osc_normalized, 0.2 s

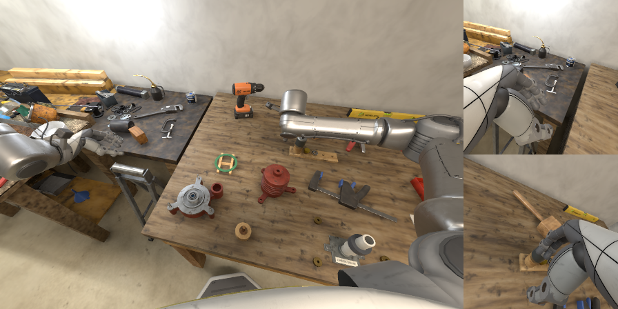R 645 -337 186, -1 1 -100, 62 -78 -1, 58, tips 13 14 134, 26 88 135, 7 88 135, -11 43 71. L 580 322 266, 27 -58 -77, -91 -42 0, 34, tips 14 -26 134, 26 -76 135, 7 -76 136, -11 -43 71. Base. Camera 133 -10 689, 65 -9 -76, -14 -99 0

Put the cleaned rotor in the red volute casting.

[0.106, -0.256, 0.000, 0.002, 0.000, -0.146, -0.12, 0.000, 0.000, 0.000, 0.000, 0.000, 0.000, 0.000, 0.000, 0.000, 0.000, 0.000, 0.000, 0.000, 0.000, 0.000, 0.000, 0.000, 0.000, 0.35, 0.000, 0.000, 0.000, 0.000, 0.000, 0.000, 0.000, 0.000, 0.000, 0.000, 0.000, 0.000, 0.000, 0.000, 0.000]
